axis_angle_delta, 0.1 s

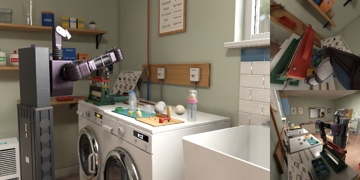R 536 92 1074, 0 0 -100, 58 82 0, 64, tips 13 1 104, 20 77 105, 5 78 105, -8 34 56, -18 33 50. Base. Camera -746 -1479 1157, 71 70 -9, 70 -71 0

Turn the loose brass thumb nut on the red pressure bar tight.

position: 0.3 1.1 0.0; rotation: 0.09 -0.27 -0.96 0.2; gripper: 5.3; thumb: 0.0 0.0 0.0; index: 0.0 0.1 0.0; middle: 0.0 0.0 0.1; ring: 0.0 0.0 0.0; little: 0.0 0.0 0.0
